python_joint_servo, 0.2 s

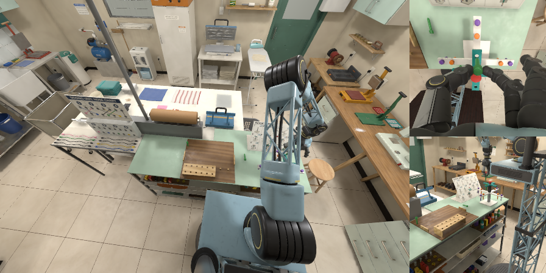R joints -5 60 -47 106 63 44 12, 615 -316 1224, -1 -1 -100, 1 -100 1, 15, tips 0 -20 176, 30 94 176, 0 18 177, -30 96 176. Torso joints 949. Base. Camera 12 215 2090, 58 10 -81, 16 -99 0
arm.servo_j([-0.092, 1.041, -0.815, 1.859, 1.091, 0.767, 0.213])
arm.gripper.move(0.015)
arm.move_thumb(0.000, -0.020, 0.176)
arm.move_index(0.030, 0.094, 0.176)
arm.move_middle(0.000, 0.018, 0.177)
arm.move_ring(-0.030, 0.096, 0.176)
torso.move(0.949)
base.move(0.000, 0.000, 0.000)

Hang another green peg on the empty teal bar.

arm.servo_j([-0.085, 1.053, -0.802, 1.855, 1.101, 0.755, 0.207])
arm.gripper.move(0.000)
arm.move_thumb(0.000, -0.011, 0.172)
arm.move_index(0.030, 0.095, 0.176)
arm.move_middle(0.000, 0.003, 0.171)
